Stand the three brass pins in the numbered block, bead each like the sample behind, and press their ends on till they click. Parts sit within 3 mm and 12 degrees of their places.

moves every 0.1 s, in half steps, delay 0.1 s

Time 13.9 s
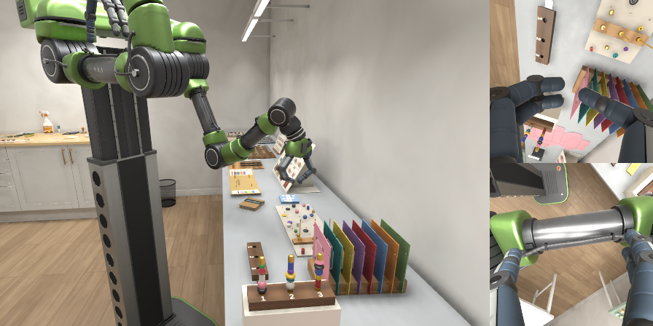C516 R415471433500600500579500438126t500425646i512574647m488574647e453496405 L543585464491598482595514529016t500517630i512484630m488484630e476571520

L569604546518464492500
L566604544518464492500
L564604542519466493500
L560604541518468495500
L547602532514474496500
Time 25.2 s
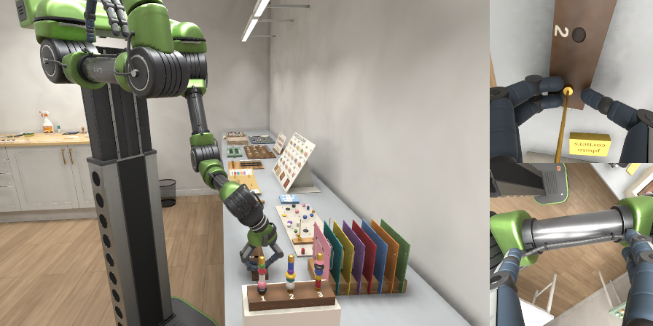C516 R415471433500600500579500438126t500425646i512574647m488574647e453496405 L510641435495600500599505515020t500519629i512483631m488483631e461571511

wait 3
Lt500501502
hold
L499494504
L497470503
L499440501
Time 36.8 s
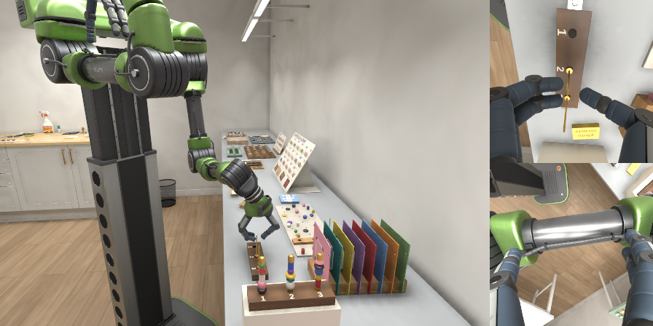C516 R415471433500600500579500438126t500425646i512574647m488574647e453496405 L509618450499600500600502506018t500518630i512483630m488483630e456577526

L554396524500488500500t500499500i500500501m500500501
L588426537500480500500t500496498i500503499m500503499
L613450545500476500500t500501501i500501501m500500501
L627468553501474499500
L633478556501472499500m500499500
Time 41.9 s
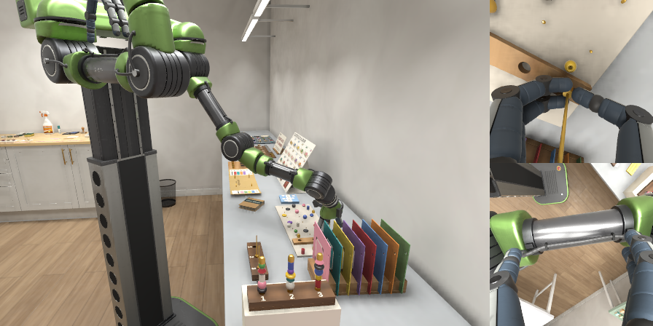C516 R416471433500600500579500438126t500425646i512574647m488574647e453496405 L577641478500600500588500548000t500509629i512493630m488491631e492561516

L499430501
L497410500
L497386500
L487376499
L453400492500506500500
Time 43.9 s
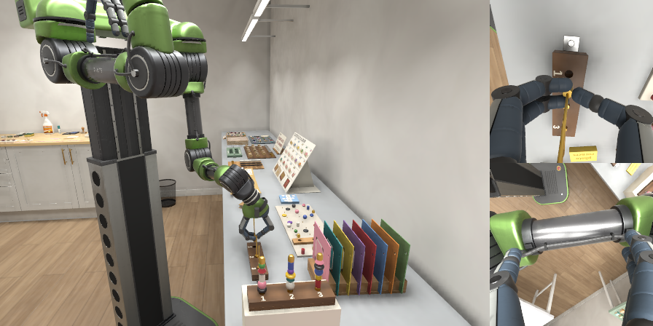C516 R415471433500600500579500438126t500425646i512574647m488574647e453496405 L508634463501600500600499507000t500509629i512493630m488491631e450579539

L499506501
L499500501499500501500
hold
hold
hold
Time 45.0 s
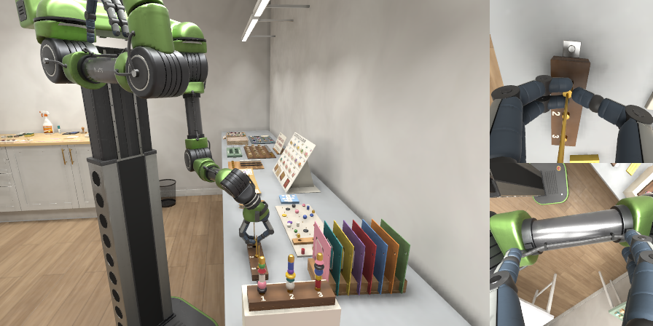C516 R416471433500600500579500438126t500425646i512574647m488574647e453496405 L508637465498600500600502506000t500509629i512493630m488491631e450579540

L499504501
L499504501
L499506501
L499506501
hold
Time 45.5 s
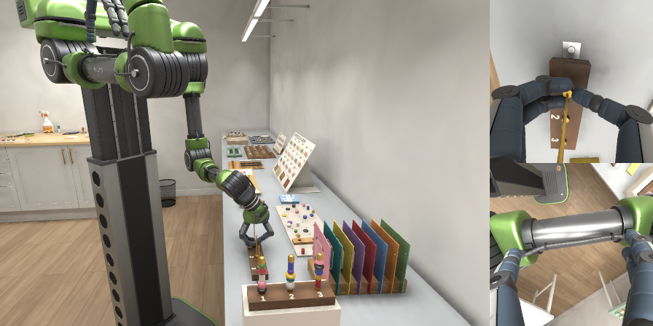C516 R415471433500600500579500438126t500425646i512574647m488574647e453496405 L508639465499600500600501506000t500509629i512493630m488491631e450579540

L499502501
hold
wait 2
L499504501
L499508501
L499508501
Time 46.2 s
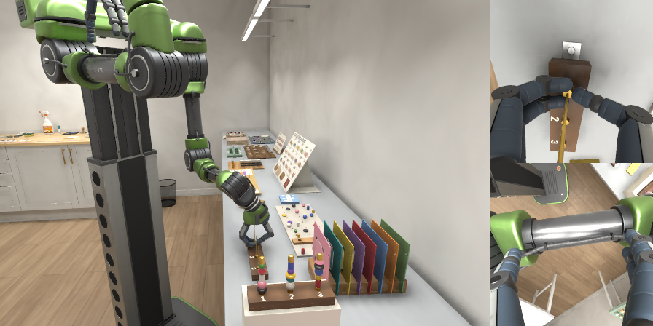C516 R415471433500600500579500438126t500425646i512574647m488574647e453496405 L508640465499600500600501506000t500509629i512493630m488491631e450579540

hold
L499502501t500501500i500499500m500500499
L499500501t500505500i500494500m500496500
Lt500508500i500491500m500493500
Lt500508500i500491500m500493500
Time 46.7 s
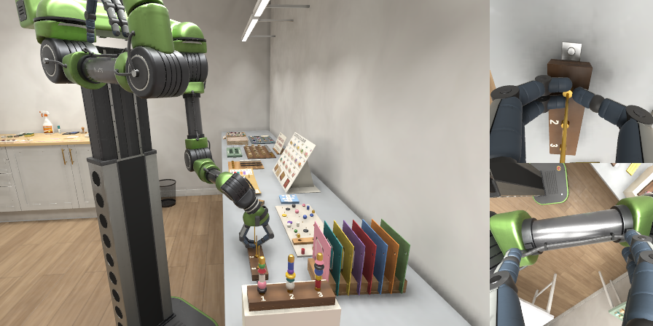C516 R415471433500600500579500438126t500425646i512574647m488574647e453496405 L508641465499600500600501506005t500512629i512490630m488489630e450579540

hold
Li500498500
hold
hold
hold
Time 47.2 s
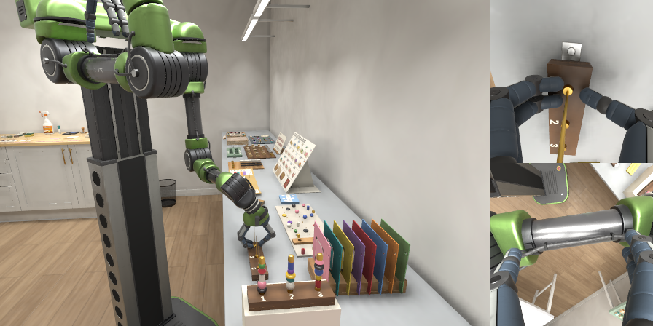C516 R415471433500600500579500438126t500425646i512574647m488574647e453496405 L508641465499600500600501506018t500518629i512483630m488483630e450579540

hold
hold
hold
hold
hold
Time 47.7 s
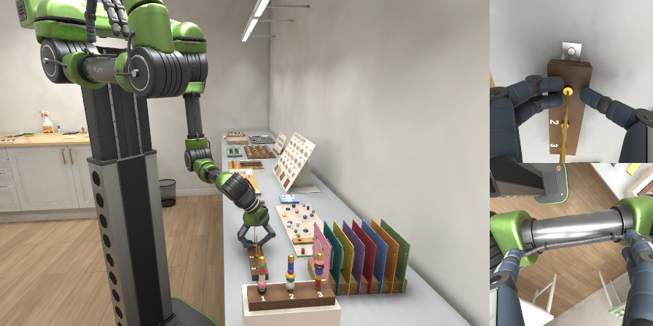C516 R415471433500600500579500438126t500425646i512574647m488574647e453496405 L508641465499600500600501506018t500518629i512483630m488483630e450579540

hold
hold
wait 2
L499474501
L499448501
L500412500
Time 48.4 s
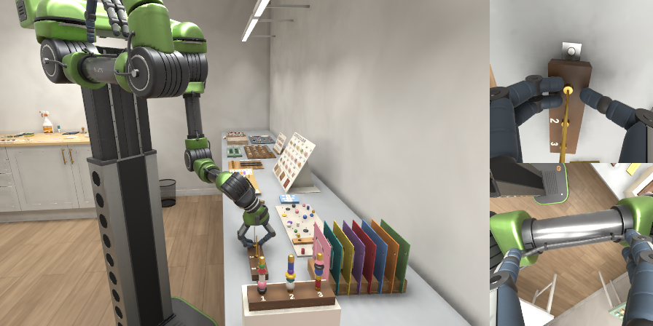C516 R415471433500600500579500438126t500425646i512574647m488574647e453496405 L508639465499600500600501506018t500518629i512483630m488483630e450579540

L500390503t500502500i500498500m500498500
L508376510500496500500
L518378522500490500500
L539392543500480500500
L557410565503472500500
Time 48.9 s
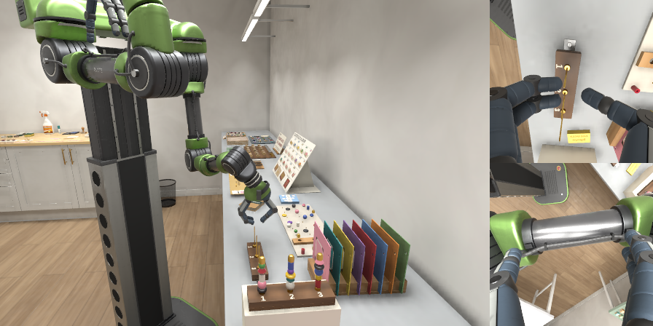C516 R415471433500600500579500438126t500425646i512574647m488574647e453496405 L511614468499600499599501511022t500520629i512481630m488481631e451579538

L572434581503464500500
L581456590501460499500
L587482595501458499500
L588506596501458499500
L587526595501460499500
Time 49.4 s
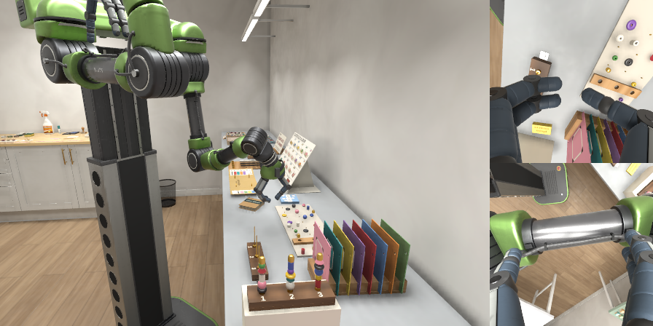C516 R416471433500600500579500438126t500425646i512574647m488574647e453496405 L528605486499600499592501539022t500520629i512481630m488481631e455579538

L584542592501460499500
L578554587501462499500
L569562576501466499500
L548572554501478499500
L524580530
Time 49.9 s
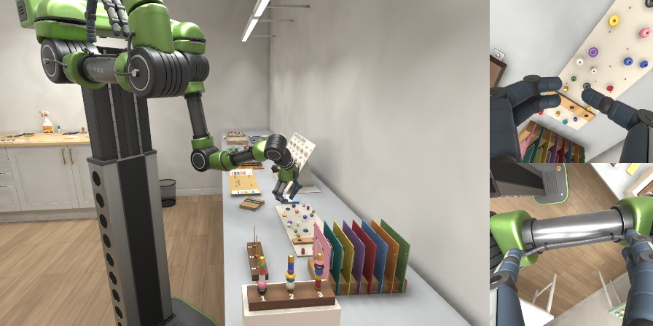C516 R416471433500600500579500438126t500425646i512574647m488574647e453496405 L544617503499600499579501561022t500520629i512481630m488481631e459578539

L508584512501496499500
L499584504
L496576502
L497566500
L497542500
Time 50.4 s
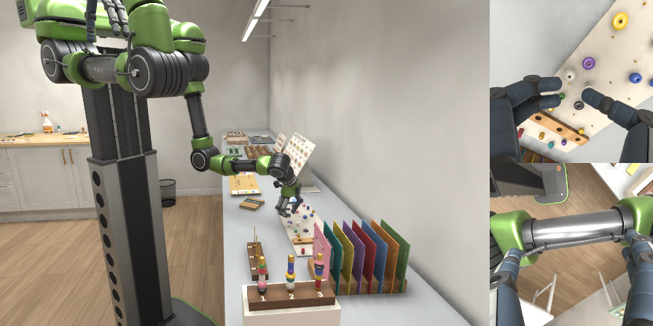C516 R415471433500600500579500438126t500425646i512574647m488574647e453496405 L545634505499600500578500562022t500520629i512481630m488481631e458579539

hold
hold
hold
hold
L499510501
L499524501
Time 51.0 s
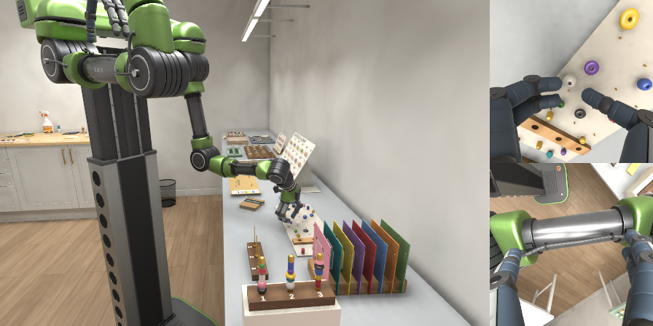C516 R416471433500600500579500438126t500425646i512574647m488574647e453496405 L545637505500600500578500562022t500520629i512481630m488481631e457579540

L499532501
L499534501
L499526501
L499518501
hold
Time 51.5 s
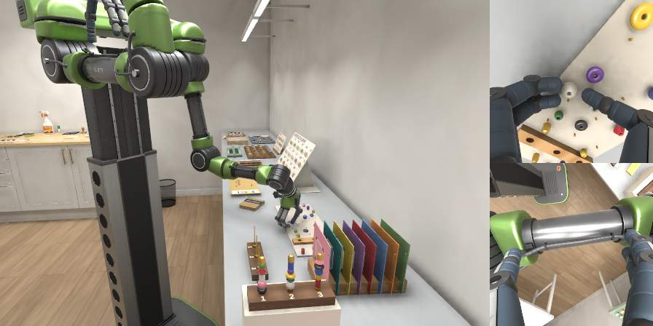C516 R416471433500600500579500438126t500425646i512574647m488574647e453496405 L545643505499600500578500562022t500520629i512481630m488481631e458579539

L497502500
hold
Lt500496500i500504500m500504500
Lt500495500i500505500m500505500
Lt500495500m500505500
Lt500495500i500505500m500505500
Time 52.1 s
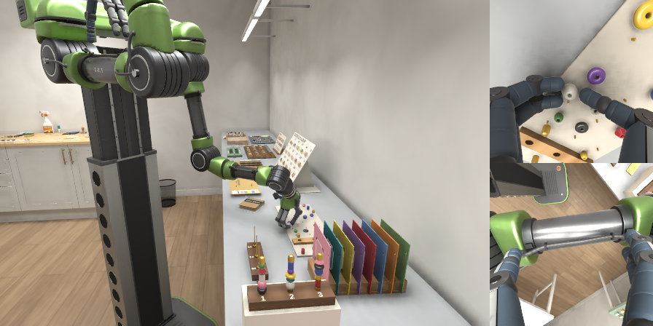C516 R416471433500600500579500438126t500425646i512574647m488574647e453496405 L545644505500600500578500562014t500516629i512485630m488485631e458579539

Lt500495500i500505500m500505500
Lt500495500i500505500m500505500
Lt500499500i500500499m500500499
Lt500499498i500501499m500500499
hold
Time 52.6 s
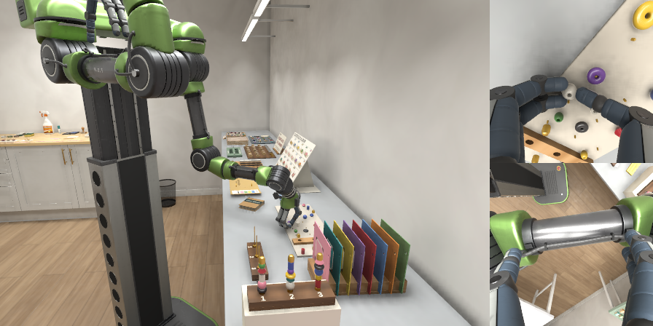C516 R415471433500600500579500438126t500425646i512574647m488574647e453496405 L545643505500600500578500562009t500513630i512487631m488488631e458579539

hold
Lm500501499
hold
hold
L499478501
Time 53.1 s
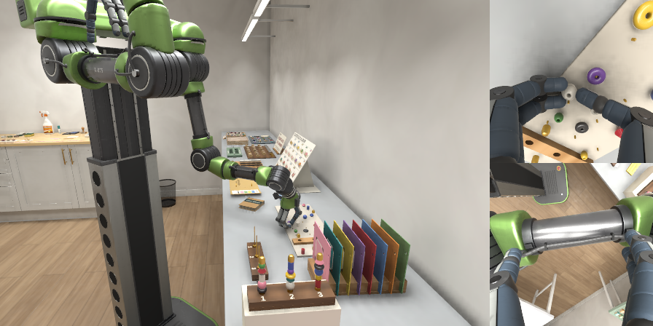C516 R416471433500600500579500438126t500425646i512574647m488574647e453496405 L545644505500600500578500562009t500513629i512487631m488487630e458579539

L496460496500502497500
L480442474499508499500
L462438447500518500500
L445436421500526500500
L434440406500532500500
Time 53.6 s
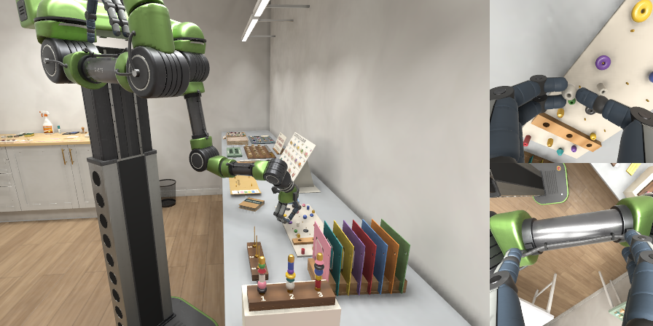C516 R416471433500600500579500438126t500425646i512574647m488574647e453496405 L541634500500600500582500558009t500513629i512487631m488487630e456579540

L429444400500534500500
L428448397500534503500
L427450396500534503500
L428454394499534501500
L425460395499534501500
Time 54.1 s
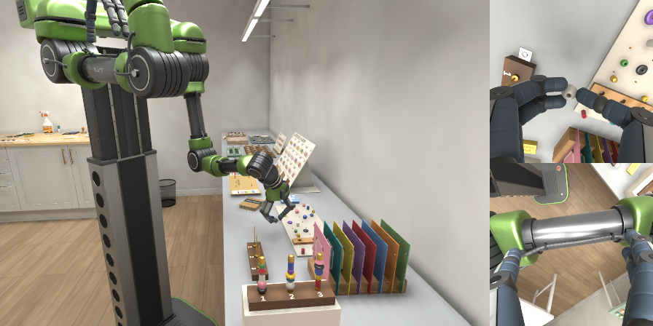C516 R416471433500600500579500438126t500425646i512574647m488574647e453496405 L526622475500600501594500533009t500513629i512487631m488487630e455579536

L424464393499534501500
L425468395500534500500
L428474397500532500500
L441486417499524501500
L457498440499518501500
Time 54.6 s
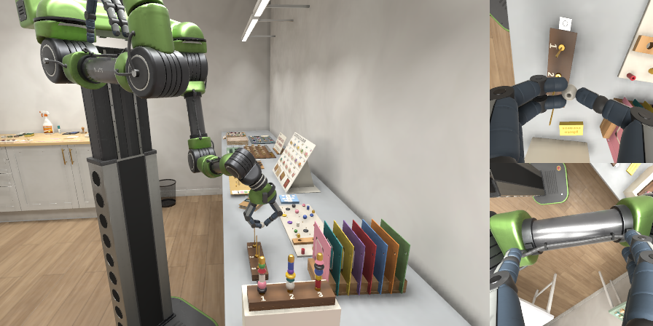C516 R415471433500600500579500438126t500425646i512574647m488574647e453496405 L511616453501600501599499511009t500513629i512487631m488487630e455577527

L476504467
hold
hold
hold
hold
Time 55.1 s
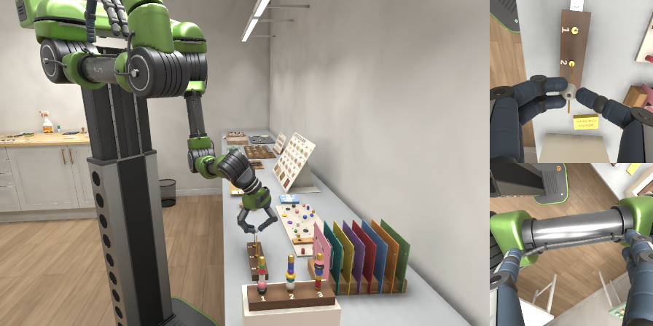C516 R415471433500600500579500438126t500425646i512574647m488574647e453496405 L508617449500600500600500506009t500513629i512487631m488487630e455577525

hold
L502502507505500510500
L503504511509500517500
L503508511509500517500
L502512507
L500514503
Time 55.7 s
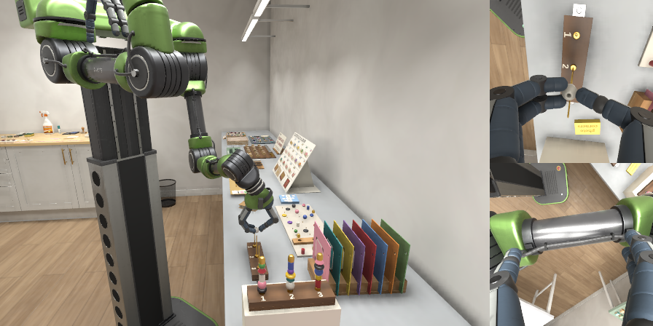C516 R415471433500600500579500438126t500425646i512574647m488574647e453496405 L509618450493600504600507506009t500513629i512487631m488487630e457576523

L500514503
L499514501
L499518501
L499530501
L499546501
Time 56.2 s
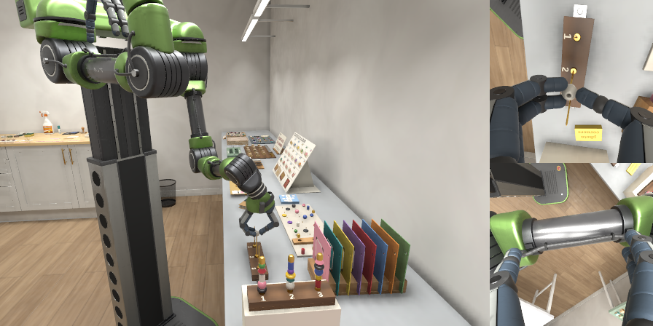C516 R415471433500600500579500438126t500425646i512574647m488574647e453496405 L509621450491600505599508507009t500513629i512487631m488487630e457576523

L499558504
L500564503
L500562503
L499554501
L499538501
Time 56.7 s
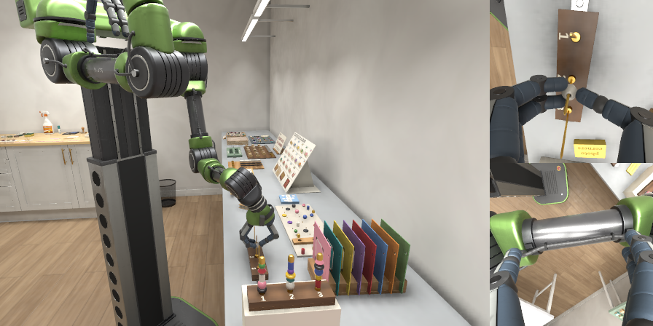C516 R415471433500600500579500438126t500425646i512574647m488574647e453496405 L509633450491599505599508507009t500513629i512487631m488487630e457576524

L499524501t500499500m500501500
Lt500499500i500501500m500501500
Lt500501500i500499500m500499500
Lt500502500i500498500m500498500
Lt500504500i500496500m500496500
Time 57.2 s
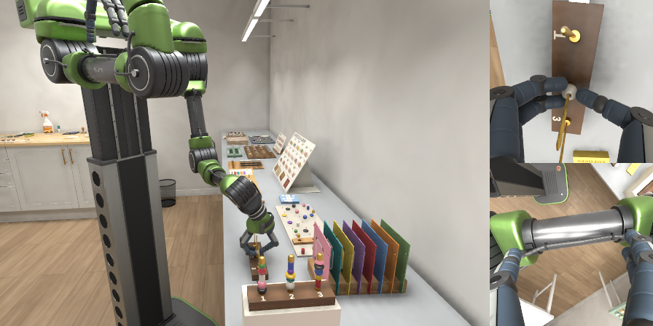C516 R415471433500600500579500438126t500425646i512574647m488574647e453496405 L509638450492600505599508506010t500514629i512487631m488487630e457576524

Lt500505500i500494500m500495500
Lt500505500i500494500m500495500
Lt500504500i500496500m500496500
hold
hold
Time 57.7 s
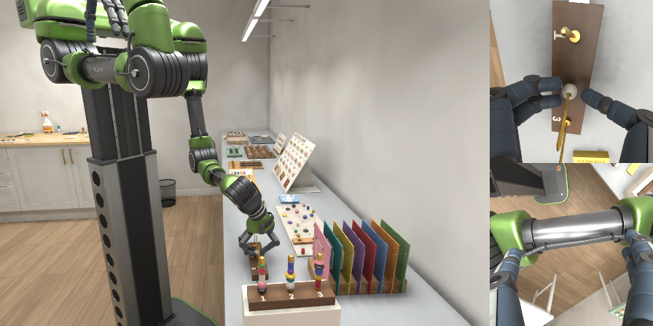C516 R415471433500600500579500438126t500425646i512574647m488574647e453496405 L509638450492600505599508507023t500521629i512480631m488481630e457576524

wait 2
L499474501
L499446501
L499410501
L501388501i500501500
L522380506499494499500t500496498i500503498m500503499
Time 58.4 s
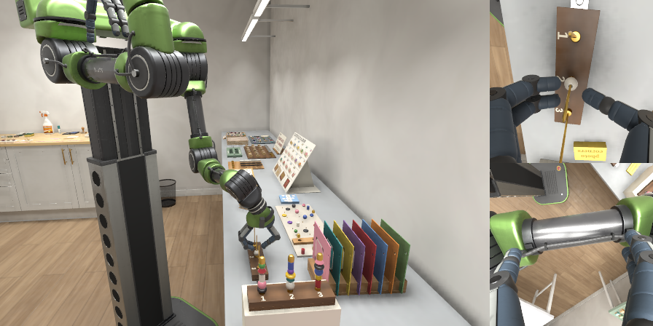C516 R415471433500600500579500438126t500425646i512574647m488574647e453496405 L509629450492600505599508507024t500521629i512480631m488480630e457576524

L547386510497488497500t500500501i500501500m500501500
L580406516496480496500t500495498i500504499m500504499
L604428519493474496500t500501501i500500501m500500501
L620456522491472495500
L627478524491470492500t500502501
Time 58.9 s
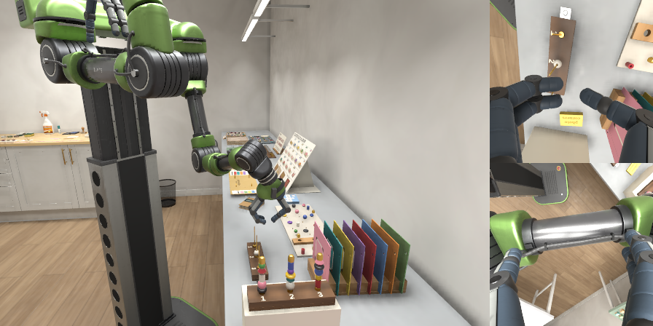C516 R415471433500600500579500438126t500425646i512574647m488574647e453496405 L520609452493600501599506516018t500518628i512483630m488483630e462574520

L631500525492472490500i500499500m500499500
L630514523492472490500
L630526523492474490500
L626536522492476490500
L623540522494478492500
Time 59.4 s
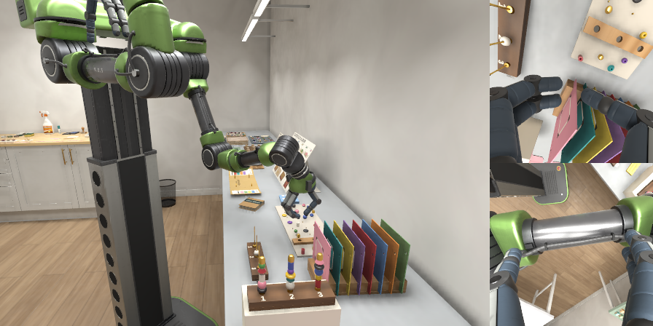C516 R415471433500600500579500438126t500425646i512574647m488574647e453496405 L548609457499600494593503536021t500520629i512482631m488482631e474570516

L613544521494480492500
L583556516495486493500
L547570510497492494500
L517582505
L503584503
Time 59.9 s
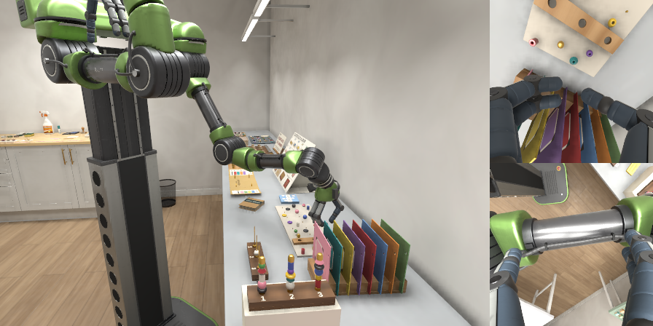C516 R416471433500600500579500438126t500425646i512574647m488574647e453496405 L570622461504600491588501548021t500520629i512482631m488482631e485564513

L499578501
L497566500
L497544500
hold
hold
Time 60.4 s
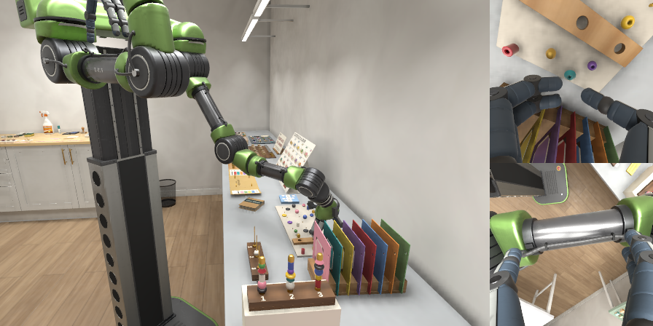C516 R416471433500600500579500438126t500425646i512574647m488574647e453496405 L570636461505599491588500548021t500520629i512482631m488482631e487563512

hold
L497498503
hold
L497506503
L497518503
L497528503
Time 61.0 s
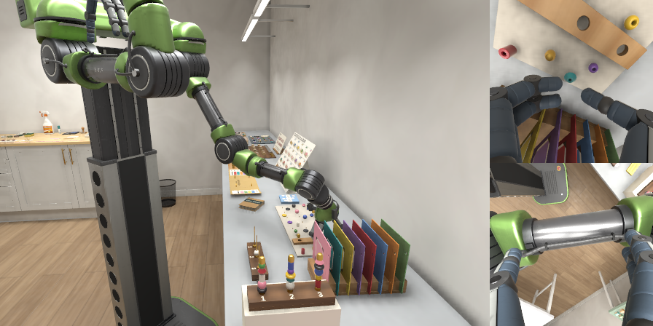C516 R415471433500600500579500438126t500425646i512574647m488574647e453496405 L570637461505599491588500548021t500520629i512482631m488482631e487563512

L500532503
L500530503
L499520501
L497512500
hold
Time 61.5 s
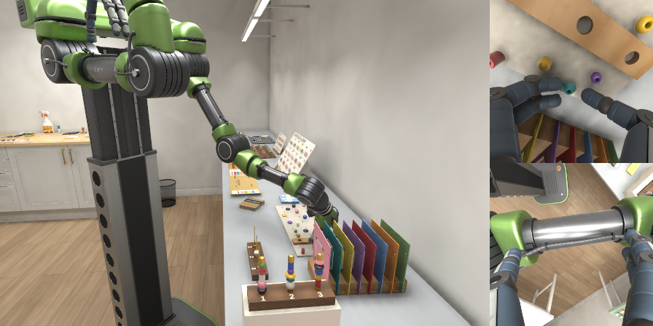C516 R416471433500600500579500438126t500425646i512574647m488574647e453496405 L570643461505599491588500548021t500520629i512482631m488482631e488561511

hold
hold
Lt500495500i500505500m500505500
hold
Li500505500m500505500
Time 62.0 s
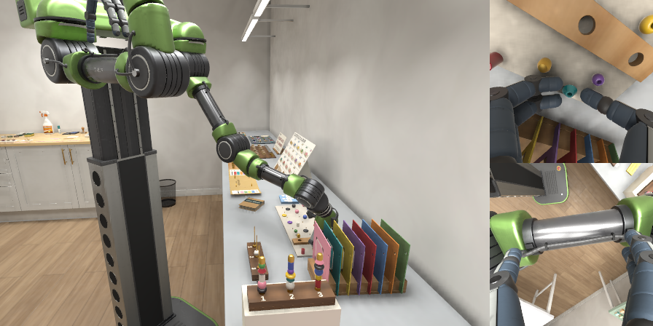C516 R416471433500600500579500438126t500425646i512574647m488574647e453496405 L570644461505599491588500548015t500517629i512484631m488484631e488561511

Lt500495500i500505500m500505500
Lt500495500i500505500m500505500
Li500505500m500505500
Lt500495500i500505500m500505500
Lt500501500i500499500m500506500
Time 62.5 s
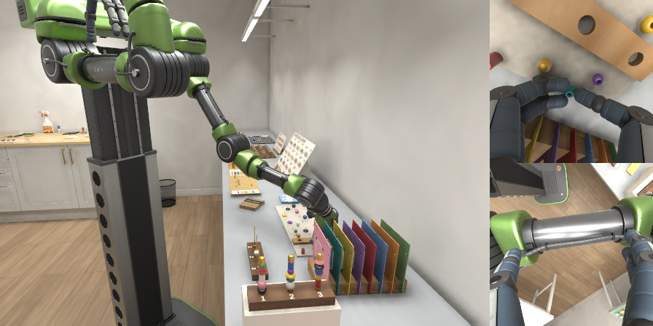C516 R415471433500600500579500438126t500425646i512574647m488574647e453496405 L570644461505599491588500548005t500511630i512490631m488490631e488561511

Li500499500m500506499
Lt500498499i500502499m500502498
Lt500496498
hold
Lt500497499m500502498
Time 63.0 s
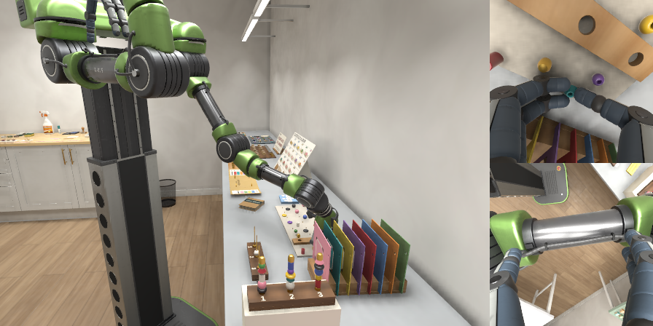C516 R416471433500600500579500438126t500425646i512574647m488574647e453496405 L570644461505599491588500548004t500511629i512490631m488491632e488561511

Lm500502498
hold
hold
L497480503
L493462502
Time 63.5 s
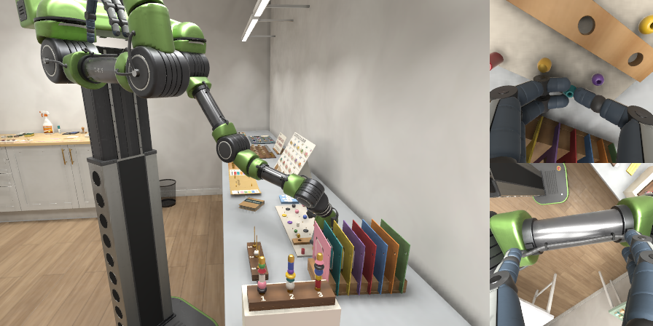C516 R416471433500600500579500438126t500425646i512574647m488574647e453496405 L570643461505599491588500548004t500511629i512490631m488490631e488561511

L470444497500504500500
L440436492500508500500
L410434486500514500500
L392436483500518500500
L384442482500520500500
